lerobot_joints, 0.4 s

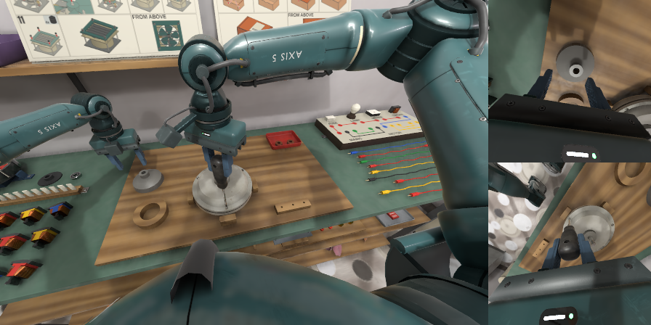R joints 114 20 -98 107 -68 84 122, 372 -20 248, -1 0 -100, 62 78 0, 31. L joints 87 37 -92 66 -91 86 -146, 583 274 120, 1 0 -100, 9 -100 0, 64. Torso joints 386. Base. Camera 109 -18 517, 70 -16 -70, -22 -98 0
{"right_j1.pos": 114.1, "right_j2.pos": 19.9, "right_j3.pos": -98.3, "right_j4.pos": 106.7, "right_j5.pos": -67.8, "right_j6.pos": 83.9, "right_j7.pos": 122.4, "right_grip.pos": 28, "left_j1.pos": 87.3, "left_j2.pos": 37.1, "left_j3.pos": -91.6, "left_j4.pos": 65.8, "left_j5.pos": -90.9, "left_j6.pos": 85.8, "left_j7.pos": -146.2, "left_grip.pos": 58, "t1.pos": 385.7, "forward.pos": 0.0, "left.pos": 0.0, "turn_left.pos": 0.0}

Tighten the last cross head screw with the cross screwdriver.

{"right_j1.pos": 108.8, "right_j2.pos": 20.6, "right_j3.pos": -92.3, "right_j4.pos": 107.1, "right_j5.pos": -71.5, "right_j6.pos": 88.8, "right_j7.pos": 73.7, "right_grip.pos": 20, "left_j1.pos": 87.3, "left_j2.pos": 37.1, "left_j3.pos": -91.6, "left_j4.pos": 65.8, "left_j5.pos": -90.9, "left_j6.pos": 85.8, "left_j7.pos": -146.2, "left_grip.pos": 58, "t1.pos": 385.8, "forward.pos": 0.0, "left.pos": 0.0, "turn_left.pos": 0.0}
